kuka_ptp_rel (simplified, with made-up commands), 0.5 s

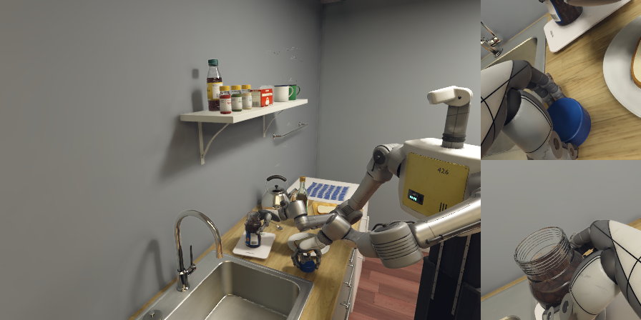R joints 2 27 -8 106 -22 -57 125, 642 -450 1025, 84 18 -51, 21 -98 0, 68, tips 12 7 133, 25 91 135, 7 93 135, -11 90 131. L joints 77 7 -106 99 26 -65 102, 481 -218 939, 0 0 -100, -86 52 0, 58, tips 12 -13 134, 26 -88 135, 7 -87 135, -11 -47 60. Torso joints 879. Camera 1035 656 1697, -29 -92 -27, -95 31 -4

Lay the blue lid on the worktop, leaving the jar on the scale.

R: PTP_REL {A1 0.01, A2 -0.40, A3 0.02, A4 -0.84, A5 -0.56, A6 0.52, A7 0.16}
R: GRIP(53.7)
R: SET_ring({ring_x -0.4, ring_y -0.3, ring_z -0.9})
L: PTP_REL {A1 -1.15, A2 -0.52, A3 -0.54, A4 -1.42, A5 -0.89, A6 0.65, A7 -0.12}
L: GRIP(43.6)
